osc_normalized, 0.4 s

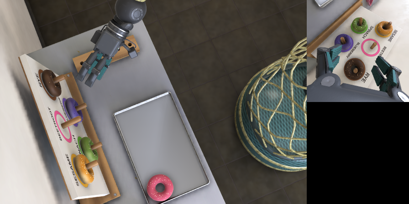R 896 -186 246, 73 51 -46, 26 41 87, 93. Camera 843 234 1428, -8 -24 -97, -95 32 0

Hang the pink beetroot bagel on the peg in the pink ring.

[-0.282, 0.371, -0.010, 0.185, 0.341, -0.244, -0.65]
